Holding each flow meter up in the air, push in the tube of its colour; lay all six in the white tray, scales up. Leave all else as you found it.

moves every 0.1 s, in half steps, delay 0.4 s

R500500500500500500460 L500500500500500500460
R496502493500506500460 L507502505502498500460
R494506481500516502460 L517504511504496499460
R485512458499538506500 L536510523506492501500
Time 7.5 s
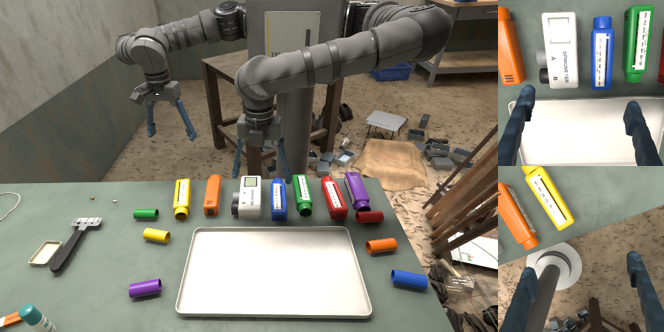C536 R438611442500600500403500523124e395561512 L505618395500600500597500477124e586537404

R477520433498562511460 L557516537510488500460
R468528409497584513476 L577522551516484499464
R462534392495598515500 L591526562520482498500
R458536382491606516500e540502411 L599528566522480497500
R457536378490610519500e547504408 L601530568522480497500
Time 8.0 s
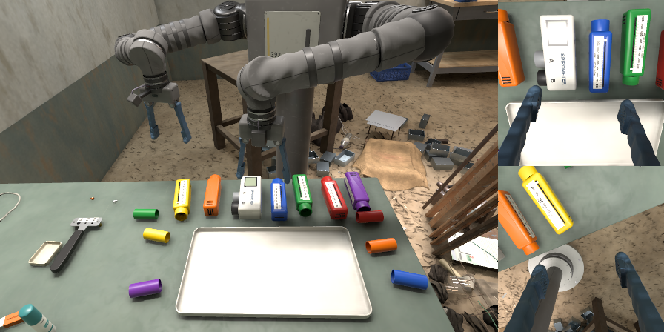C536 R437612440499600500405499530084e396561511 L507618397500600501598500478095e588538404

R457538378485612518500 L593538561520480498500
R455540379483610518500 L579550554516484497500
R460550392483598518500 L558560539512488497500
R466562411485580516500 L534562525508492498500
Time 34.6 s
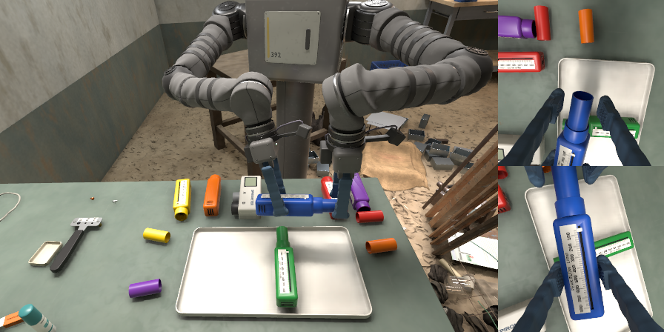C536 R515619370522591464482468407043e448574456 L548614365506600500486500401048e616558406

R418512483525602484500
R415514484523606485500
R415512484521608485500
R417514484520608487500
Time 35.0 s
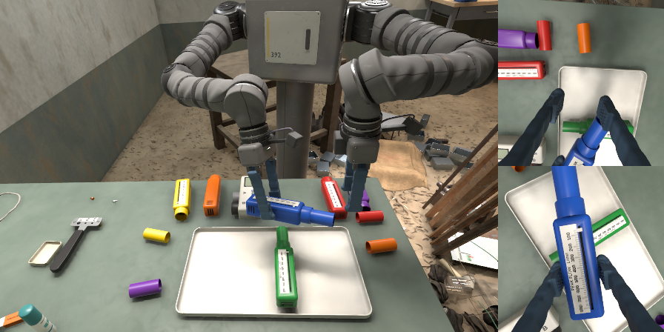C536 R507621368516593467448480417043e447572455 L553609365506600500485501401048e620555406

R421520485516602490500
R430532487513590493500
R446546489509570494500
R464558494505546497500
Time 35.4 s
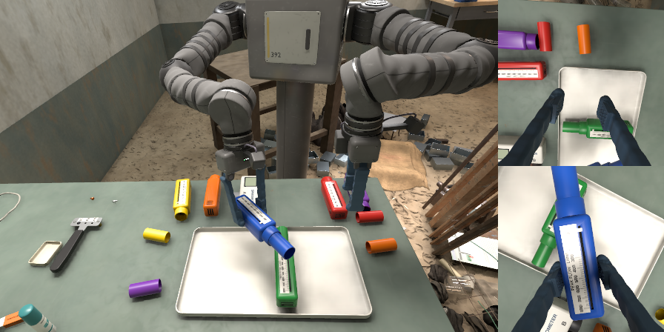C536 R494623365506596473409494458043e447568454 L553609365506600500486501401048e621554406

R481558496502526500500
R491546498500512500500
R498530500
hold
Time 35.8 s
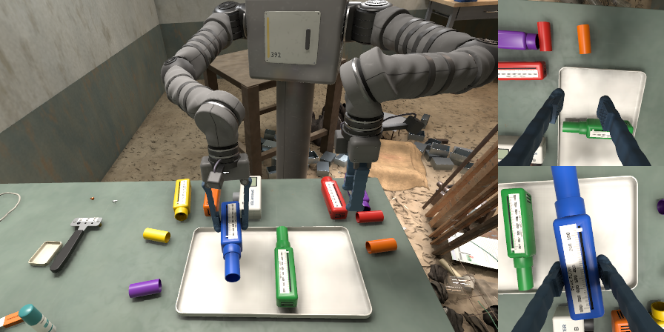C536 R485628363500598478400499496043e449567453 L553609365506600500486501401048e620554406

hold
hold
hold
R500504500
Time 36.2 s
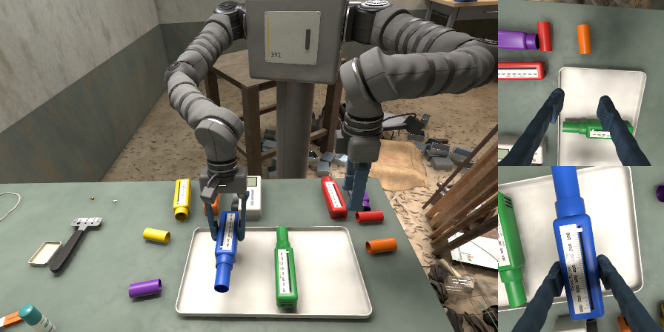C536 R483635363498598478400499504043e451571454 L553609365506600500486501401048e620554406

R502512500
R504530499
R506546499
R504558499
R504560499
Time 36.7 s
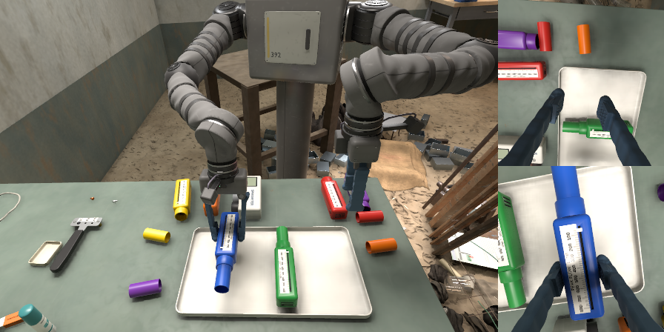C536 R483636363499598478400499504043e451571454 L553609365506600500486501401048e620554406

R500550500
R500536500
R500520500
R500510498500500500510
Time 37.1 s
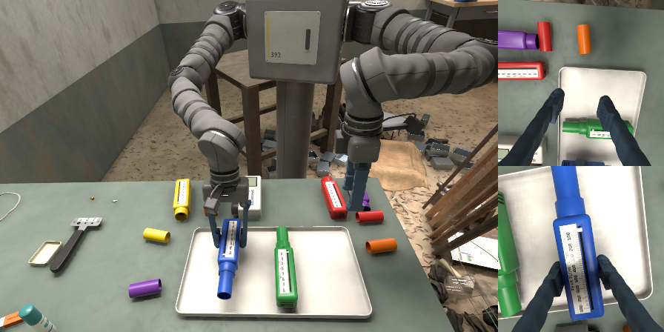C536 R484644363499598479400499504043e453575454 L553609365506600500486501401048e620554406

R500506500500500500508
R500502500
hold
hold
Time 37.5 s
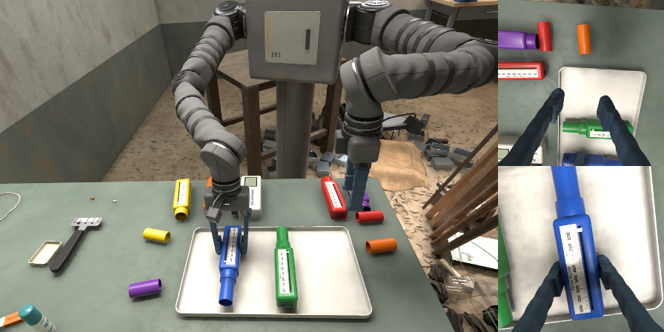C536 R484648363499598478400499504043e454577454 L553609365506600500486501401048e620554406

hold
hold
hold
R500486500 L508506500500496498512
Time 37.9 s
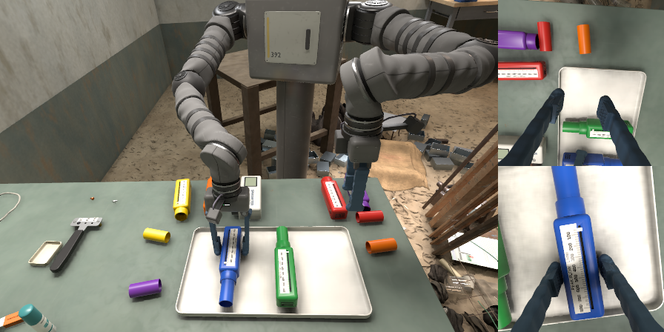C536 R484649363499598478400499504052e454578454 L553609365506600500486501401048e620554406

R500470500 L520516500501494496500
R500436500 L541530499501488494500
R500410500500498500519 L559544497500484492500
R497392503500490502500 L575556498499480488500
R496392511503480503500 L584566498499476486500
R493414522504458509500 L589570497499476486500
R487440534507436513500e463470508 L587572497499476486500
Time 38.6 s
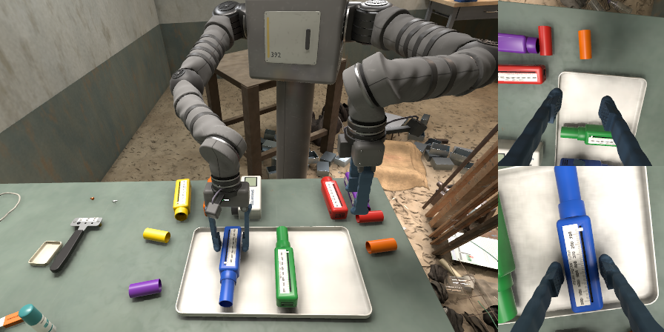C536 R484643363499598478400499504052e453576454 L556611365508600500489501401060e622555407

R483468545508414517500 L577576497499480488500
R479484552510400518500 L559578497500484490500
R478494556511390520500 L538570498498488492500
R478498558510388518500 L520558500
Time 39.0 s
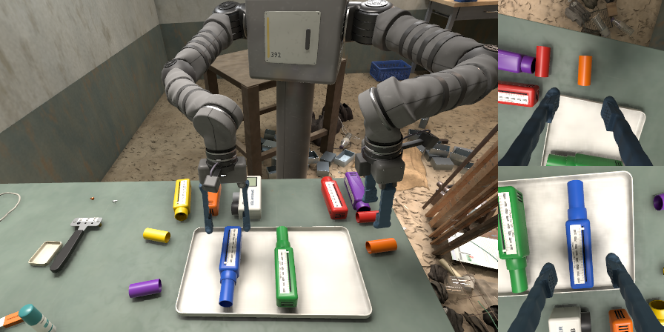C536 R483628365499598479400497491071e449569454 L569621364515599501502501400060e628559409

R478500560510386518500 L510536500
R478502560510386516500 L504520499
R478502560510386516500 L502508500500500500500
R478502558509386514500
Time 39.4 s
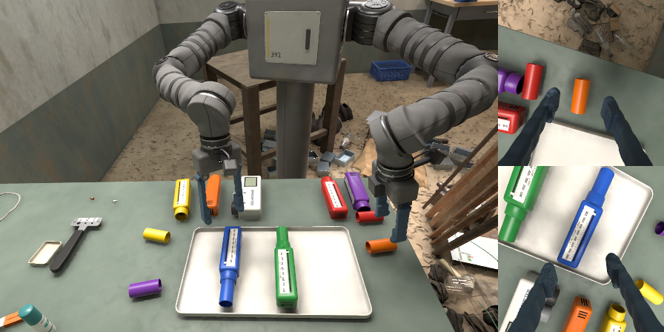C536 R480625374499599483425488435071e440568458 L579634364520598503511500401060e632565412

R478500558509386512500
R476500559509386512500
R478500558508386510500
R478500558508384510500
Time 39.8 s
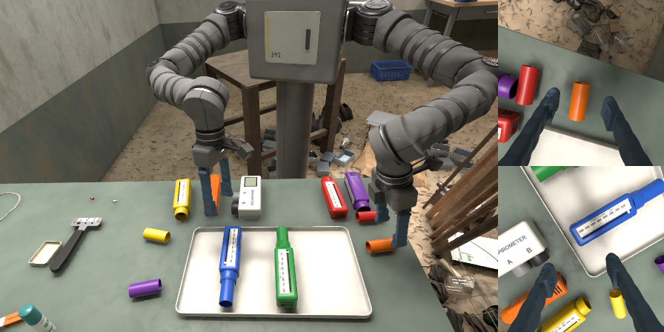C536 R477625383500599487477487404071e434571462 L579637363521598502511500401060e632566412

R478502560510384508500
R478502560510384508500
R476500559510386506500e474524530
R478500558509386504500e476526532
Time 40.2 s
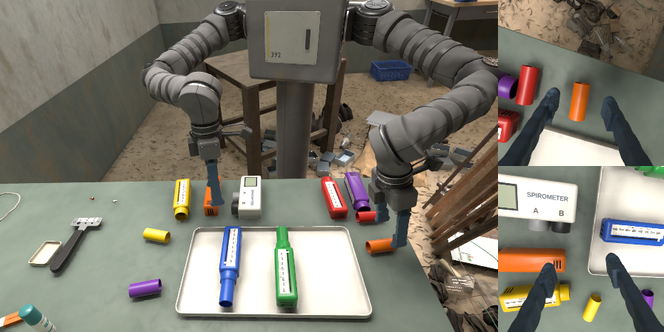C536 R474625391500600491530491405071e430573466 L579637364521598502511500401060e632566412

R478506556509390502500e480530531
R481514551507398503500
R485532542507418503500
R490550531504440501500
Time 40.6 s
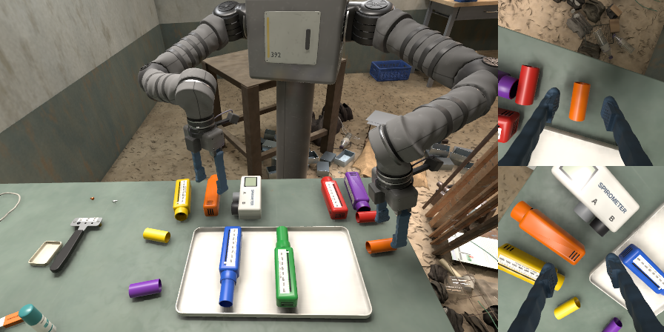C536 R470625400500600495580497441071e425575471 L579637364521598502511500401060e632566412

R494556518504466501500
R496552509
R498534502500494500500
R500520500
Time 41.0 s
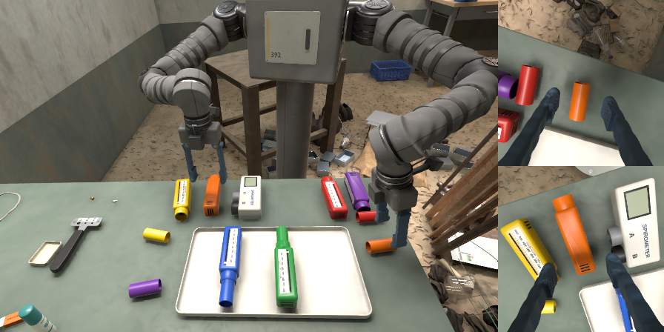C536 R467627408500600499599500489071e422580476 L579636364521598502511500401060e632566412

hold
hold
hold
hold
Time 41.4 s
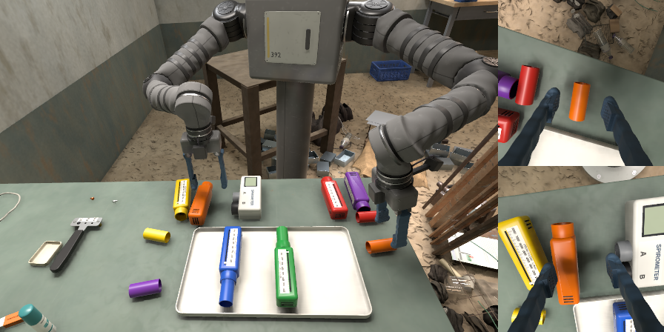C536 R467635410500600500600500500071e423587479 L579637364521598502511500401060e632566412

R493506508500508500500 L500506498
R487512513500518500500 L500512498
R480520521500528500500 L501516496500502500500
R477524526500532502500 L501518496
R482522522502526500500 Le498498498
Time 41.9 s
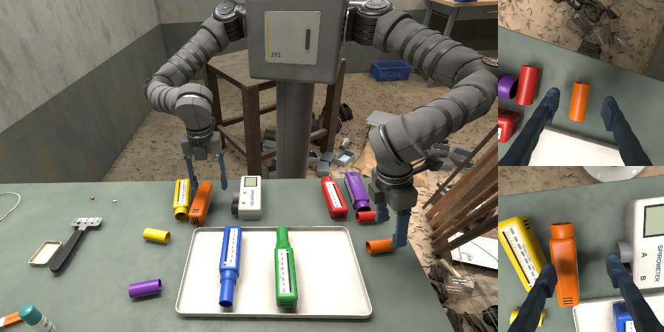C536 R467635410500600500600500500071e423587479 L579636364521598502511500401060e632566412

R487514515500518500500 L500508498
R493506506500510500500
R498502502
hold
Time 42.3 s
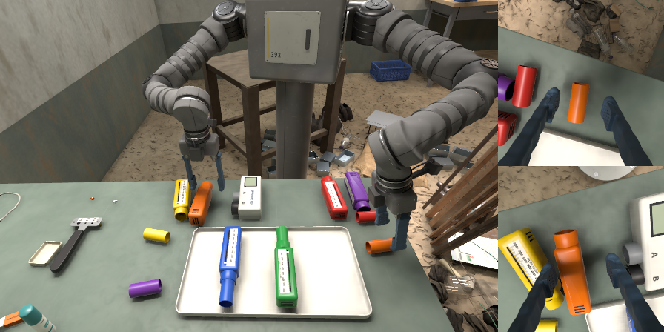C536 R463639413500600500599500485071e420588483 L579639363521598502511500401060e632567412

hold
hold
R503496493500494500500
R503494487500488500500
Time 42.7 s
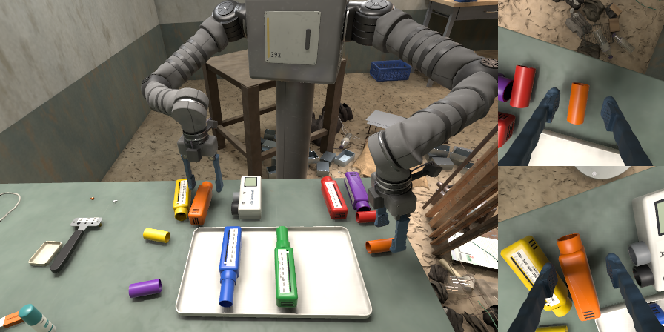C536 R463640414500600500598500481071e419589484 L579640363521598502511500401060e632567412

R506490480500484500500
R507490478500482500500
Re515504486
R502496489500492500500
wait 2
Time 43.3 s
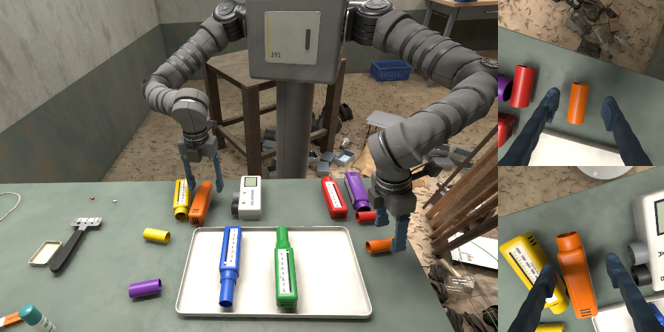C536 R463639413500600500599500485071e420588483 L579639363521598502511500401060e632567412

hold
hold
R502504498500498500500 L500508500
R503510495 L500520502
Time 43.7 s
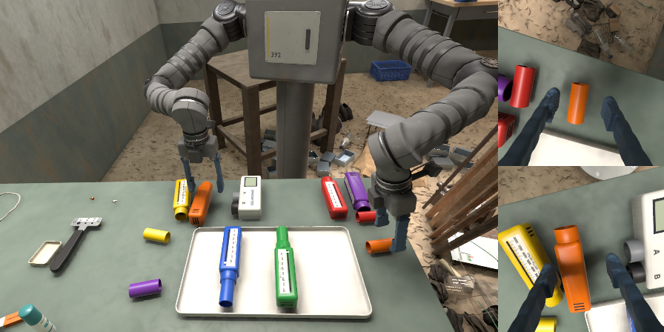C536 R464638411500600500600500491071e422589481 L579639363521598502510500401060e632567412

R502524491500496500500 L502538502
R502540491500496500500 L502552502
R503554493 L504556501
R501558496 L504554501
R502552498 L502540502
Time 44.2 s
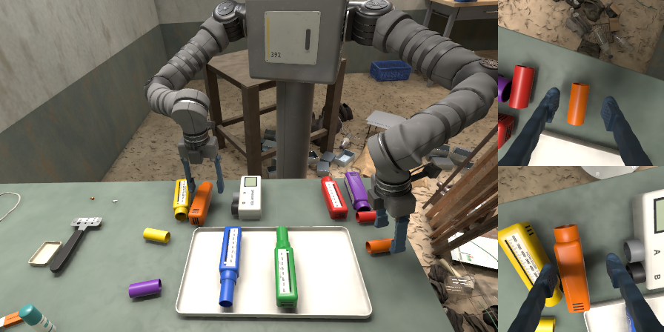C536 R464639410500600500600500492071e422589481 L579641363521598502510500401060e631567412

R502536500 L502526502
R500520500
L502506500
hold
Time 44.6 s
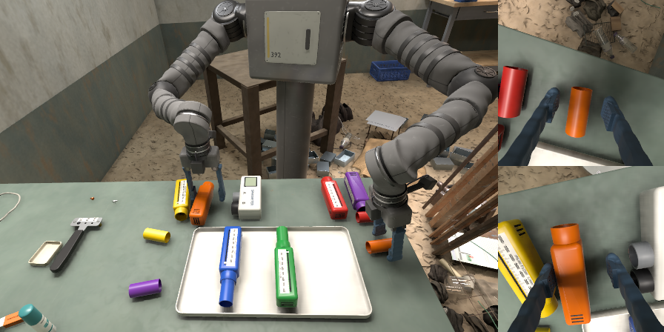C536 R464648409500600501600500493071e426595482 L580650363521598502511500401060e631572413

hold
hold
R500500500500500500460 L502504500500500500490
R500500500500500500460 L502504500500500500490
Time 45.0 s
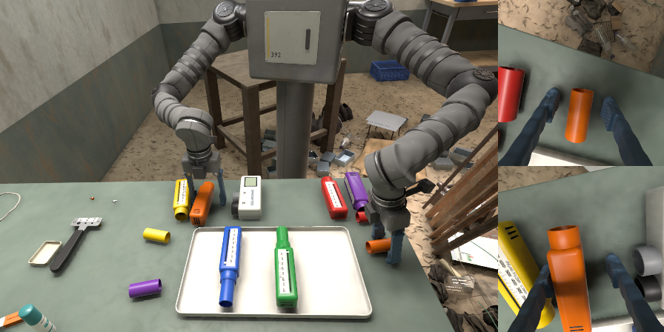C536 R464650409500600500600500493071e426596482 L580651363520598502511500401060e631573413

R500500500500500500460 L502504500500500500490
hold
L502506500500498498490
R500500500500500500470 L500504500500498498490
L500504500500500498490
L500504498500500500490
L500504500500500500490
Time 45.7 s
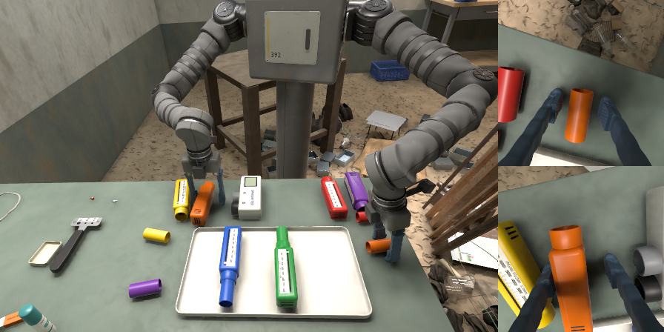C536 R464650409500600500600500493055e426596482 L580651363520598502510500401050e631573413

L500504500500500500490
L502504500500500500490
hold
L502502500500500500485
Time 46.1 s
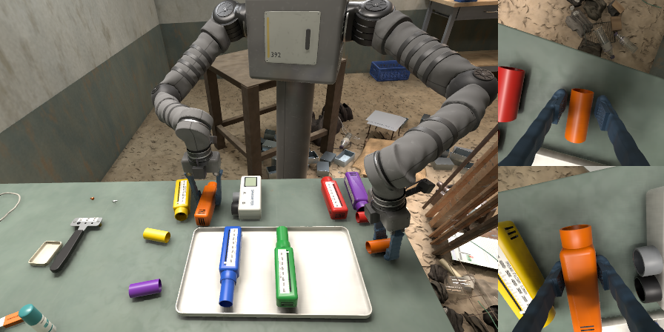C536 R464650409500600500600500493039e426596482 L580651363521598502511500401040e630573413

hold
L500502500
hold
hold
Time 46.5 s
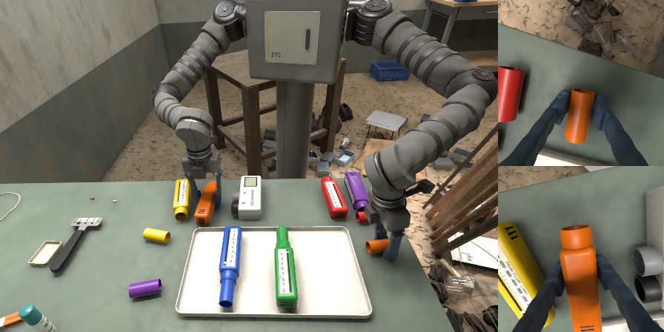C536 R464650409500600500600500493039e426596482 L580651363521598502511500401030e630573413

hold
R500486500 L500490500
R500470500 L500472500
R500438498 L500440500
R502412500 L500410500
R508392498502506498500 L498390498500504502500
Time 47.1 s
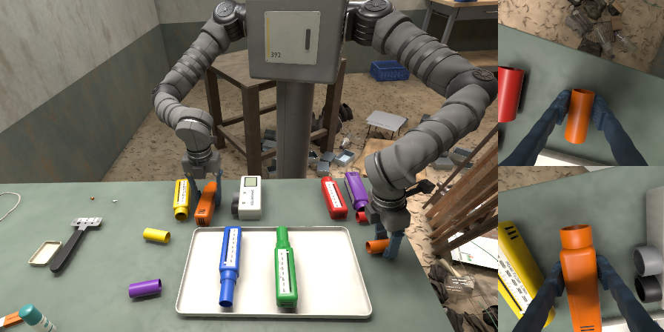C536 R464650409500600500600500493039e426596482 L580651363521598502511500401028e630573413

R518388496501514494500 L493382495503510503500
R537404490503534487500e493438469 L481394490502522508500
R558426483505554478500 L469414482503538512500
R583448476510574471500 L455438473502554518500
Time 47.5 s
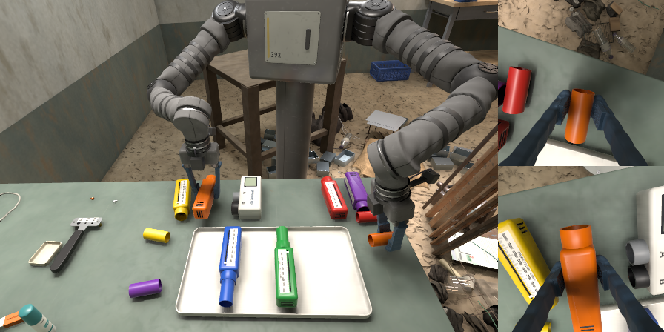C536 R465638409500600500600500493039e423589480 L580640363520598502510500401028e632567412

R596464473513588466500 L446456467501568522500
R606474471519596463500 L438466462497574525500
R608478468522598462500 L436472461493578526500
R610480468526598461500 L434472461489580525500
